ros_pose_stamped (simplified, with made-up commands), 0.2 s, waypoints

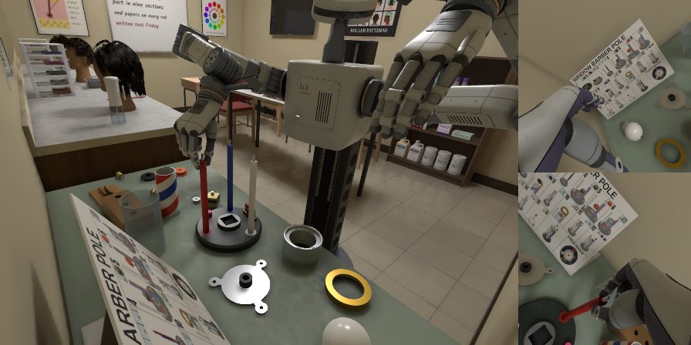R 592 -11 221, 1 2 -100, 98 18 1, 4, tips 18 33 125, 16 60 125, 7 45 69, -10 42 61, -22 41 56. L 520 359 383, 0 0 -100, -98 20 0, 96, tips 15 12 123, 21 -106 124, 4 -106 125, -13 -107 122, -28 -104 102. Base. Camera 932 447 470, -69 -58 -44, -66 75 5
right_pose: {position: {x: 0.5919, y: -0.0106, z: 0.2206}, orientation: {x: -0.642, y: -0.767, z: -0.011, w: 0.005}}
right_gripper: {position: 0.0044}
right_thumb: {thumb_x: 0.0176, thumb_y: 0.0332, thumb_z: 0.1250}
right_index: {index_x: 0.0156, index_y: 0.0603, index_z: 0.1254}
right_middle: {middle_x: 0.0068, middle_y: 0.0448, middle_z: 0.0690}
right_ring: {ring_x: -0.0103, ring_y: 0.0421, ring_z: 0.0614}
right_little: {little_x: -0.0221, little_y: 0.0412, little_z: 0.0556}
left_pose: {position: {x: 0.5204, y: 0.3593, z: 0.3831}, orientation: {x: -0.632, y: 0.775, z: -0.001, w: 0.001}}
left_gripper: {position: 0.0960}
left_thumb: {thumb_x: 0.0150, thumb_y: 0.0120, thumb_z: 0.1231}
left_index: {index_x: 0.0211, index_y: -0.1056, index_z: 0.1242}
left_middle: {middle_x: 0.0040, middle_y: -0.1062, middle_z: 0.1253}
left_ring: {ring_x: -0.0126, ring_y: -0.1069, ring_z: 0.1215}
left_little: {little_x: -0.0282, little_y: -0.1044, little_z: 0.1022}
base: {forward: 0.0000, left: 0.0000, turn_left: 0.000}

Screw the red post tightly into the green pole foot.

right_pose: {position: {x: 0.5918, y: -0.0096, z: 0.2209}, orientation: {x: -0.642, y: -0.766, z: -0.010, w: 0.005}}
right_gripper: {position: 0.0089}
right_thumb: {thumb_x: 0.0161, thumb_y: 0.0302, thumb_z: 0.1244}
right_index: {index_x: 0.0157, index_y: 0.0637, index_z: 0.1254}
right_middle: {middle_x: 0.0068, middle_y: 0.0447, middle_z: 0.0681}
right_ring: {ring_x: -0.0103, ring_y: 0.0421, ring_z: 0.0608}
right_little: {little_x: -0.0214, little_y: 0.0413, little_z: 0.0547}
left_pose: {position: {x: 0.5204, y: 0.3598, z: 0.3829}, orientation: {x: -0.632, y: 0.775, z: -0.001, w: 0.001}}
base: {forward: 0.0000, left: 0.0001, turn_left: 0.000}
